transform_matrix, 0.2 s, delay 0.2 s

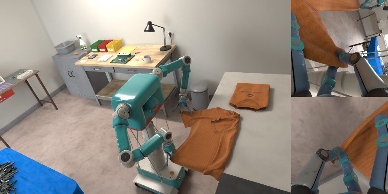R 376 -269 834, 0 0 -100, 100 10 0, 0, tips 0 -3 123, 76 0 122, 0 6 128, -85 0 118. L 271 185 834, 25 -90 -36, 35 -26 90, 0, tips 0 2 123, 85 0 117, 0 -7 128, -75 0 122. Base. Camera 968 -1074 2000, -54 65 -54, 84 50 -23
right matrix: -0.099 0.995 0.004 0.376 0.995 0.099 0.000 -0.269 -0.001 0.004 -1.000 0.834; gripper: 0.000; thumb: 0.000 -0.003 0.123; index: 0.076 0.000 0.122; middle: 0.000 0.006 0.128; ring: -0.085 0.000 0.118
left matrix: 0.904 0.350 0.246 0.271 0.346 -0.260 -0.901 0.185 -0.252 0.900 -0.356 0.834; gripper: 0.000; thumb: 0.000 0.002 0.123; index: 0.085 0.000 0.117; middle: 0.000 -0.007 0.128; ring: -0.075 0.000 0.122
base: 0.000 0.000 0.000

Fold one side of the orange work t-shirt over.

right matrix: -0.099 0.995 0.004 0.383 0.995 0.099 0.000 -0.271 -0.001 0.004 -1.000 0.849; thumb: 0.000 0.027 0.097; middle: 0.000 -0.043 0.079; ring: -0.086 0.000 0.117
left matrix: 0.849 0.461 0.257 0.282 0.395 -0.232 -0.889 0.184 -0.350 0.856 -0.380 0.866; thumb: 0.000 -0.028 0.097; index: 0.086 0.000 0.117; middle: 0.000 0.044 0.079
